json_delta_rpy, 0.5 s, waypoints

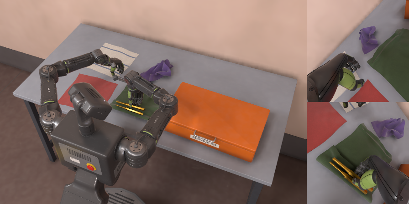R 485 45 43, -47 -5 -88, 88 10 -47, 10, tips 15 31 124, 20 56 126, 4 55 126, -12 53 121, -27 51 109. L 641 217 90, -1 -5 -100, -95 30 0, 36, tips 14 -21 124, 21 -72 126, 4 -73 125, -12 -74 121, -27 -75 110. Base. Camera -691 -660 1562, 61 29 -74, 41 -91 -2

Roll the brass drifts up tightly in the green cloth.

{"right": {"position": {"x": 0.7, "y": -0.7, "z": -1.7}, "rotation": {"roll": 0.0, "pitch": -0.1, "yaw": 0.0}, "grip": 0.00, "thumb": {"thumb_x": 1.7, "thumb_y": 24.1, "thumb_z": -8.8}, "index": {"index_x": -0.3, "index_y": -13.1, "index_z": -4.9}, "middle": {"middle_x": 0.3, "middle_y": -7.6, "middle_z": -3.5}, "ring": {"ring_x": -0.6, "ring_y": -1.3, "ring_z": -0.3}, "little": {"little_x": 0.0, "little_y": 0.4, "little_z": 0.0}}, "left": {"position": {"x": -0.7, "y": -0.2, "z": 0.4}, "thumb": {"thumb_x": 1.0, "thumb_y": 1.3, "thumb_z": 0.4}, "index": {"index_x": 0.0, "index_y": -0.2, "index_z": 0.0}, "middle": {"middle_x": 0.0, "middle_y": -0.1, "middle_z": 0.0}, "ring": {"ring_x": 0.0, "ring_y": 0.1, "ring_z": 0.0}, "little": {"little_x": 0.0, "little_y": 0.2, "little_z": 0.0}}, "base": {"forward": 0.2, "left": 0.0, "turn_left": 0.0}}
